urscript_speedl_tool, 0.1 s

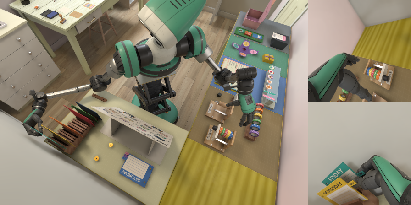R -547 789 257, 72 7 -69, -68 -12 -72, 0, tips 15 41 123, 21 52 126, 5 52 125, -13 52 121, -28 49 109. L 446 684 330, 0 100 0, -39 0 92, 96, tips 15 12 123, 21 -106 124, 4 -106 125, -13 -107 122, -28 -104 102. Base. Camera 1739, 5 87 49, 100 -5 0

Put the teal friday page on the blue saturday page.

speedl(in_tool([0.090, -0.010, -0.036, 0.57, 0.11, -0.30]), a=5) # right
rq_move(255) # right
set_thumb([0.000, 0.000, 0.000]) # right
set_index([0.000, 0.000, 0.000]) # right
set_middle([0.000, 0.000, 0.000]) # right
set_ring([0.000, 0.000, 0.000]) # right
set_little([0.000, 0.000, 0.000]) # right
speedl(in_tool([0.000, 0.000, 0.000, 0.00, 0.00, 0.00]), a=5) # left
rq_move(0) # left
set_thumb([0.000, 0.000, 0.000]) # left
set_index([0.000, 0.000, 0.000]) # left
set_middle([0.000, 0.000, 0.000]) # left
set_ring([0.000, 0.000, 0.000]) # left
set_little([0.000, 0.000, 0.000]) # left
set_base([0.000, 0.000, 0.00])
